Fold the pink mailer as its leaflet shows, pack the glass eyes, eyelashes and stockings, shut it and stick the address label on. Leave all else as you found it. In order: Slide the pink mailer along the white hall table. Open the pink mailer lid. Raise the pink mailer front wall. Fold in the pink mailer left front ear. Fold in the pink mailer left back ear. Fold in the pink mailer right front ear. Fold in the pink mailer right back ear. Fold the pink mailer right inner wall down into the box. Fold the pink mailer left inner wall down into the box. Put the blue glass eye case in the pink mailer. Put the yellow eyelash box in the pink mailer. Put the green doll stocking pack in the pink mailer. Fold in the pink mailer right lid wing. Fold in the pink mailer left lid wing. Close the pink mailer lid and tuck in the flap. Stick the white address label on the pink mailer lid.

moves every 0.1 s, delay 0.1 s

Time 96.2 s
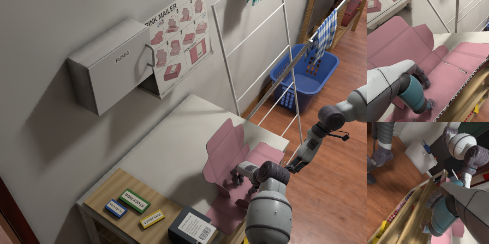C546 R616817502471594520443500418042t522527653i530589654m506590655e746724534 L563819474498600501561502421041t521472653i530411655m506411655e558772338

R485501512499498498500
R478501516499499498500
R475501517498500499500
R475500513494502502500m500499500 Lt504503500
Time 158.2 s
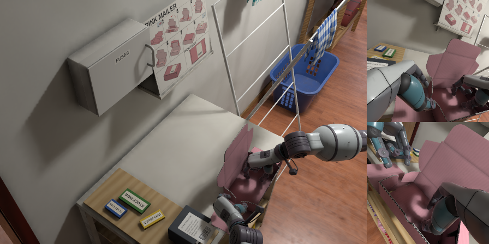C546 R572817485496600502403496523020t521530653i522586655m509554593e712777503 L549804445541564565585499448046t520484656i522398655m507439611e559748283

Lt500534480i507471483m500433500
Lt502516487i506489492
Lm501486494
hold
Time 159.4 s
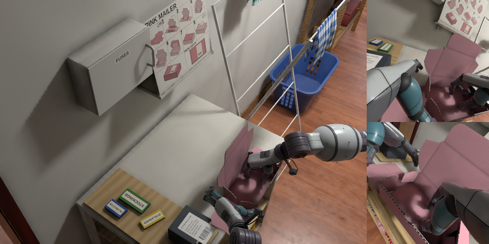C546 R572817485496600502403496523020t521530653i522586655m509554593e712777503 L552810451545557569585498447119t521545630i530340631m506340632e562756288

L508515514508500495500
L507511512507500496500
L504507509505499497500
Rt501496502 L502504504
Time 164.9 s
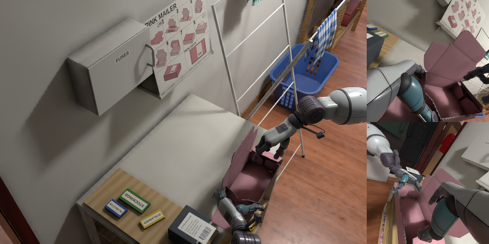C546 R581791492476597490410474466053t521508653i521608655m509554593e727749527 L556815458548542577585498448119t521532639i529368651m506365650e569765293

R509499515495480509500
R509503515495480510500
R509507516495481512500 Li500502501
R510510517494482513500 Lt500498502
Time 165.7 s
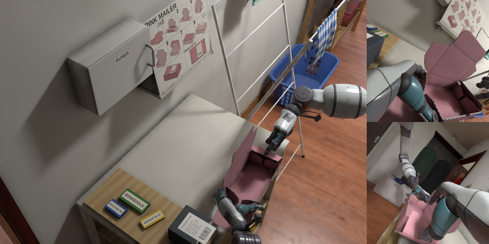C546 R589797505457581459454442433053t521508653i521608655m509554593e729754523 L556815458548542577585498448119t521530641i529370651m506366650e569765293

R503521508493491510500
R499521500494495506500
R496517494
R494511492499499500500 Lt500499500
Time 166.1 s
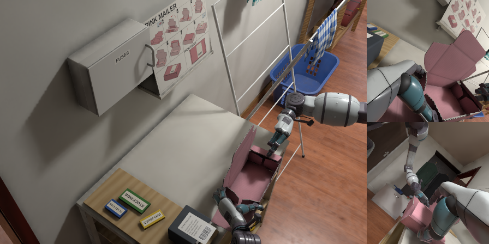C546 R590805507453570447470431434053t521508653i521608655m509554593e721763517 L556815458548542577585498448119t521530641i529370651m506366650e569765293

R495505494e496500499
hold
hold
hold
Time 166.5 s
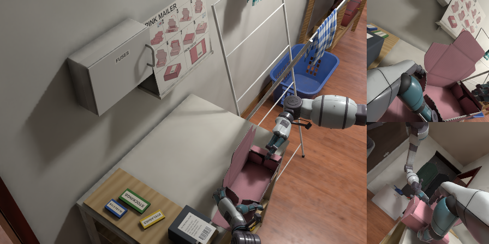C546 R588806505453570447470430434053t521508653i521608655m509554593e719764516 L556815458548542577585498448119t521529641i530371651m506366650e569765293

hold
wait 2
L501499499
hold
hold
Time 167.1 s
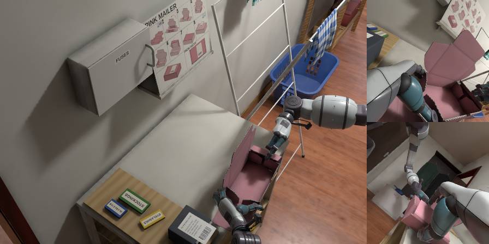C546 R588807505453570446470430434053t521508653i521608655m509554593e719764516 L556815458548542577585498448119t521529641i529371651m506366650e569765293

hold
R499499504500498500500t500504500i500498500
R499498508500495500500t500508500i500495500
R498498506501496500500t500510500i500492500
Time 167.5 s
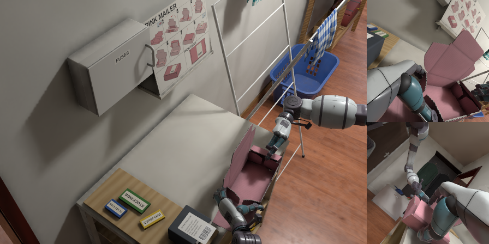C546 R588806505454570446471430434052t521508653i521608655m509554593e718764516 L556815458548542577585498448119t521529641i529371651m506366650e569765293

R498499501502499499500t500511500i500490500
R498498497503500498500t500510500i500489500 Lt500509495i500492498m500497500
R498497496504501498500t500496500i501489500 Lt500506499i500496500m500500502
R497497496504501498500i501489500 Lt500500502
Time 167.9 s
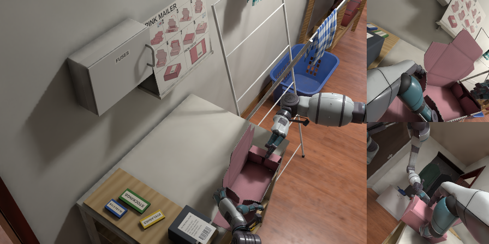C546 R587806506457572446473433431035t521520653i521597655m509554593e716763518 L556815458548542577585498448119t521531640i530369651m506365651e569765293

R497498496504501497500i501489500 Lt500493505
R496498495504501497500i501489500 Lt500490506i501500500
R497499494505501497500t501508500i501495499 Li500501500
R497499494506501497500t501520498i502488496m500500497 Lt500499499i500505502m500502500
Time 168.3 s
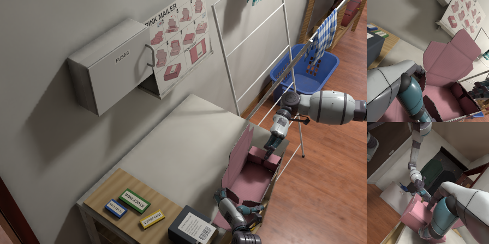C546 R586805505459577452469438428035t521513653i523584655m509554593e717762519 L556815458548542577585498448119t521529644i530365651m506366652e569765293

R497499494506501497500t502529496i503480493m500499496 Lt500498499i499509503m500504501
R496500495506501497500t502525495i503482494m500500496 Lt500496500i500510503m500505501
R497501496505501497500t501516497i502488497m500500496 Lt500493503i500508503m500505502
R498501497505501497500t499507499i500496500m500500496 Lt500491504i500508503m500507502
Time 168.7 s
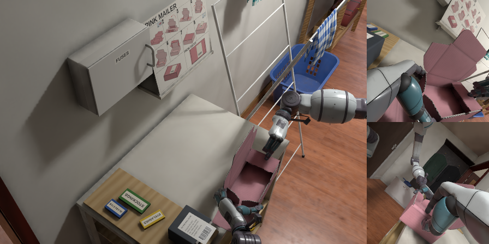C546 R585805502462583460465447423006t523535651i525568650m509554589e718759521 L556815458548542577585498448119t521525644i530372653m506369653e569765293

R498501497504500497500t500508499i501495500m500500496 Lt500490504i500509503m500506501
R499501498505500497500t500511498i501494499m500500496e499493507 Li500511503
R499502499505501497500t500513497i501493499m500501497 Li500512504m500505501
R500502500505501497500t501515497i501493499 Lt500493502i499510503
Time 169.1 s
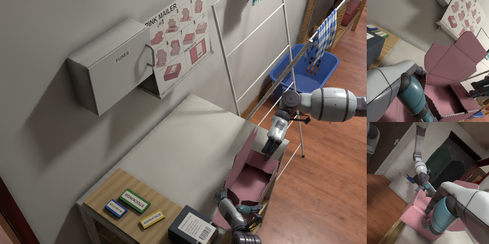C546 R584806502465588466462454420006t522534652i526566651m509554584e718757523 L556815458548542577585498448119t521523647i530371653m506373654e569765293

R500503500504500498500i501492498m500501499 Lt500495502i499509503m500504501
R500504500504500498500t500509498i500495499m500501498 Lt500496501i500509503m500503500
R499504500504501498500t500504499i500499500 Lt500497501m500502500
Rt500501500i500502501 Lt500497500i500508502m500501500
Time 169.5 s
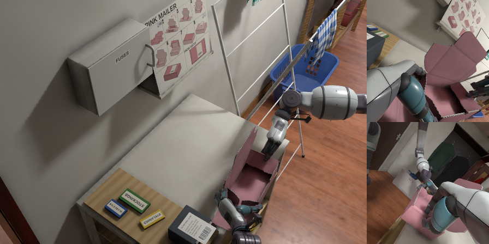C546 R585805502468591473460461417004t522536652i525566653m509555581e718754525 L556815458548542577585498448119t521524646i530369653m506373655e569765293

Lt500498500i500507502
R500505501t500499500i499503501m500499501 Li500506502
Rt500499500i499502501m500499503 Lt500497501
R500504500501500499500t500498501i499503501m500499504 Lt500497501
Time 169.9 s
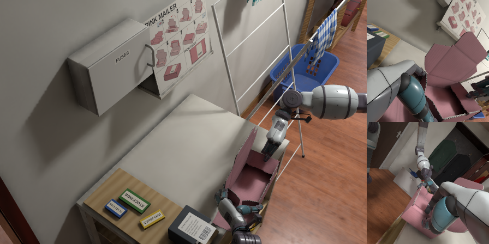C546 R584806502469592475459463417006t522535653i525569654m509556581e718754526 L556815458547542577586498448119t522526645i530370653m506374655e570766292

R499505498502500497500t499498500m500499505
R498506497505500496500m500500505
R497509496510501494500m500500504
R498512496514502492500m500500503 L501501501
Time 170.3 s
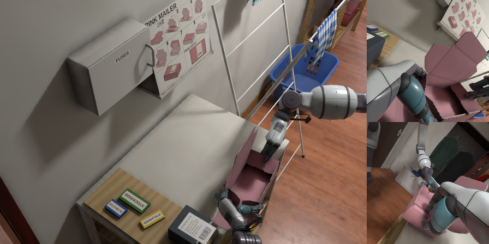C546 R584807502472593478457467416010t522532653i524572655m509554586e717753526 L556815458547542577586498448119t522526645i530370654m506374655e570766293

R498516496516502491500m500500502
R498518497516502491500m500500502
R500519499513502493500t500503500i500496499m499500500
R501520502509502494500t500506499i501492498m500500497e493499502 Li500506502
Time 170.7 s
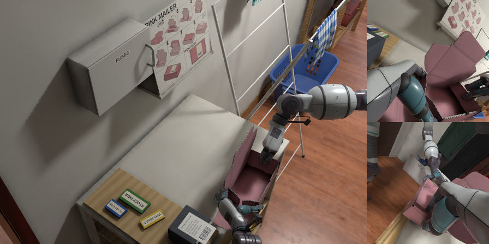C546 R583808500482598499452490413014t521531653i524576655m509554590e713750529 L556815458548542577586498448119t522526645i530370653m506374655e570766293

Rt501507499m500500496 Lt500496502i499506502
R502518505503500497500 Lm500501500
Rm500500498
hold
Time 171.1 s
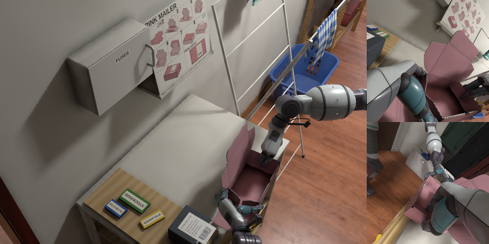C546 R583809499485599505450497413014t521530653i524576655m509554586e711749530 L556815457548542577585498448119t522525646i530370653m506374655e570765293

Lt499497501
R503518505502500498500m500500501 Lt499498500i499504501
R503515506500500499500 Lt500499500i500501500m500501500
R504511506498499501500 Lt500501500i501500500m500499500
